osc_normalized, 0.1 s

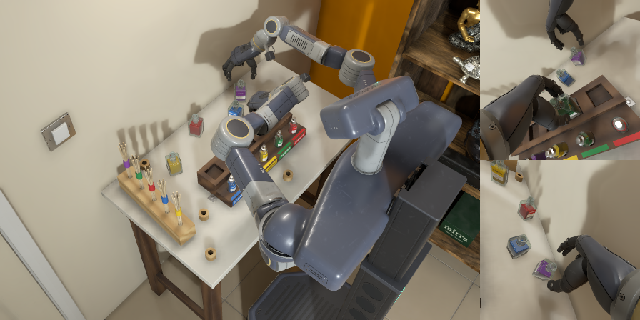R 662 -332 113, 0 1 -100, 74 67 0, 67, tips 15 6 125, 23 88 126, 6 87 125, -10 40 66, -22 39 59. L 480 -229 122, 0 0 -100, -100 0 0, 39, tips 15 -19 124, 23 -73 126, 6 -73 125, -10 -43 56, -22 -41 51. Base. Camera -169 692 1382, 38 -47 -80, -77 -64 1

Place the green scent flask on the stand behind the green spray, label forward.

[0.000, 0.000, 0.000, 0.000, 0.000, 0.000, -0.39, 0.000, 0.000, 0.000, 0.000, 0.000, 0.000, 0.000, 0.000, 0.000, 0.000, 0.000, 0.000, 0.000, 0.000, 0.000, 0.004, -0.001, -0.035, -0.004, -0.009, -0.001, 0.49, 0.000, 0.000, 0.000, 0.000, 0.000, 0.000, 0.000, 0.000, 0.000, 0.000, 0.000, 0.000, 0.000, 0.000, 0.000, 0.000, 0.000, 0.000]
